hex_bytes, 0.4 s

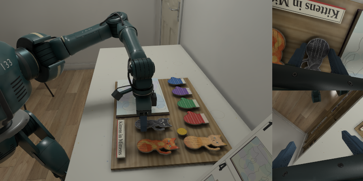R -330 157 219, 0 100 0, 51 0 86, 110. L 12 456 523, 0 100 0, -6 0 100, 52. Base. Camera 1290, -1 53 85, 100 3 0

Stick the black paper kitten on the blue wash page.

8008008008008008000008469BA6847F27FE7CF963800800800
